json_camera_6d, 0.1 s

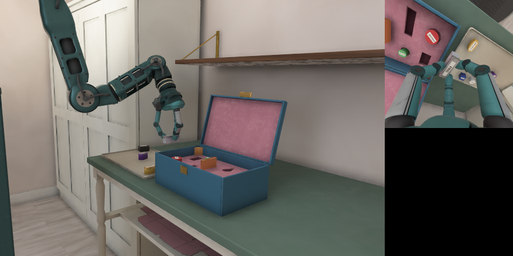R -71 24 1026, 4 97 22, -61 -15 78, 25, tips 0 -18 154, 19 11 153, -19 11 154. Base. Camera 349, 2 -99 -17
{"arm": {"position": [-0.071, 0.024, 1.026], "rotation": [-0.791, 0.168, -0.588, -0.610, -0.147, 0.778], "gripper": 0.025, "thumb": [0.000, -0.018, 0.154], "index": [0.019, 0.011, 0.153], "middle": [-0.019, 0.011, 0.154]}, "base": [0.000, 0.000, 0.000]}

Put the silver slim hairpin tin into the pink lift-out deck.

{"arm": {"position": [-0.046, 0.031, 0.983], "rotation": [-0.780, 0.170, -0.603, -0.624, -0.139, 0.769], "gripper": 0.010, "thumb": [0.000, -0.005, 0.148], "index": [0.015, 0.009, 0.152], "middle": [-0.017, 0.010, 0.153]}, "base": [0.000, 0.000, 0.000]}
